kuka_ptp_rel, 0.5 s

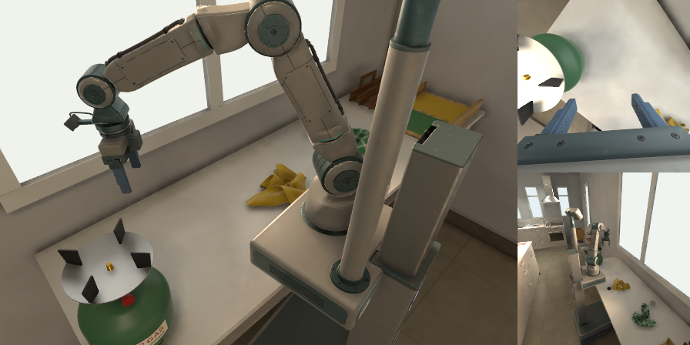R joints -47 21 -3 93 2 67 0, 418 350 1136, -3 -2 -100, 68 -73 0, 84. Torso joints 581. Base. Camera -226 645 1650, 51 -60 -62, -77 -64 -1

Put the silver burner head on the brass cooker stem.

PTP_REL {A1 10.67, A2 -5.59, A3 -2.44, A4 12.21, A5 -0.16, A6 -6.64, A7 -16.40}
